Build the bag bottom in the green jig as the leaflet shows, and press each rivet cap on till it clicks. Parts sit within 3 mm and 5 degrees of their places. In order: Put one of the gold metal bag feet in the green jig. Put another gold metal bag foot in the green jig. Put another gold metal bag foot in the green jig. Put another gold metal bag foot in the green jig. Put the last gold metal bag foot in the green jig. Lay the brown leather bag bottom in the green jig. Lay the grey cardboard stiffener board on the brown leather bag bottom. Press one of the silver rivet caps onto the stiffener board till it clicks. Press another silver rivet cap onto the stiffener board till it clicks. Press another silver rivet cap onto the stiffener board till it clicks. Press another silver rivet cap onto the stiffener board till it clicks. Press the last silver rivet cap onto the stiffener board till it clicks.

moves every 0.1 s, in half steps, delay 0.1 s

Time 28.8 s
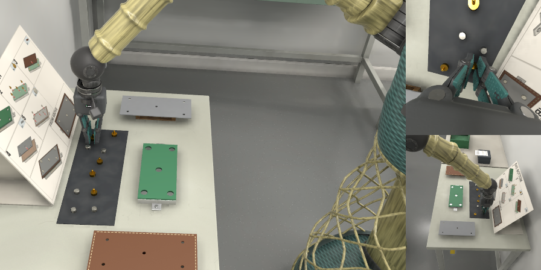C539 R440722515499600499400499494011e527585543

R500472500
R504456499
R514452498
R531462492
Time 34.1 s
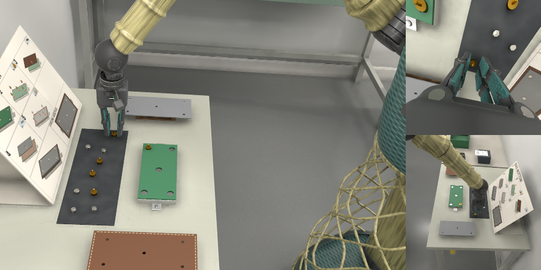C539 R454719521499600500400499494022e533573547

R500512498
R500506500
hold
R500498500500500500478
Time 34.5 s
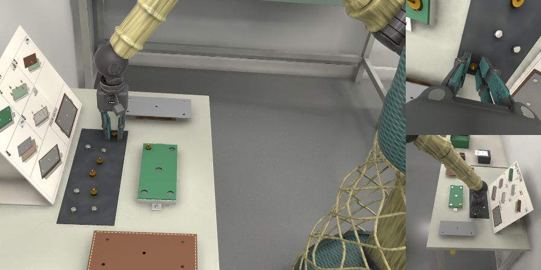C539 R454722521499600500400499494022e532575547

R500498498
hold
hold
R502498500
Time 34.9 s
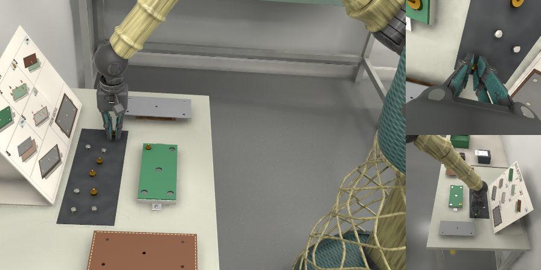C539 R454722521499600500400499494011e532575547

R502486500
R502472498
R506456497
R515452494
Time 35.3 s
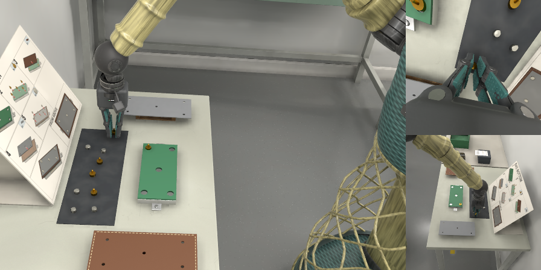C539 R454719521499600500400499494011e533573547

R532462488
R553480480
R574492473
R589496465
